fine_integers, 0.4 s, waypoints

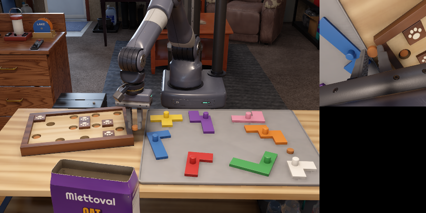R 582 -176 937, 0 1 -100, -15 -99 -1, 20. Base. Camera 1685 -48 1548, -90 -4 -44, -4 100 -1
58222,-17555,93666,-31279,2300,46,2013,0,0,0

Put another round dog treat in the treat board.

58201,-29443,93654,-31336,2314,37,1821,-5,-7,-2
